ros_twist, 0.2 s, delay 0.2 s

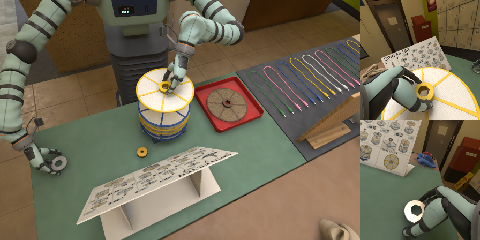R 639 -395 13, 0 50 -87, 100 0 0, 46, tips 13 -1 105, 13 80 105, 5 36 63. L 552 29 246, -1 -50 -87, -100 2 0, 27, tips 12 -13 104, 13 -66 105, 6 -38 53. Base. Camera 1002 -94 772, -50 21 -84, 27 96 9

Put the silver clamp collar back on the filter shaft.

right_twist: {linear: {x: 0.000, y: 0.000, z: 0.000}, angular: {x: 0.00, y: 0.00, z: 0.00}}
right_gripper: {position: 0.047}
right_thumb: {thumb_x: 0.000, thumb_y: 0.000, thumb_z: 0.000}
right_index: {index_x: 0.000, index_y: 0.000, index_z: 0.000}
right_middle: {middle_x: 0.000, middle_y: 0.000, middle_z: 0.000}
left_twist: {linear: {x: 0.001, y: -0.002, z: -0.088}, angular: {x: 0.00, y: 0.00, z: 0.00}}
left_gripper: {position: 0.011}
left_thumb: {thumb_x: 0.000, thumb_y: 0.000, thumb_z: 0.000}
left_index: {index_x: 0.000, index_y: 0.000, index_z: 0.000}
left_middle: {middle_x: 0.000, middle_y: 0.000, middle_z: 0.000}
cmd_vel: {linear: {x: 0.000, y: 0.000}, angular: {z: 0.00}}
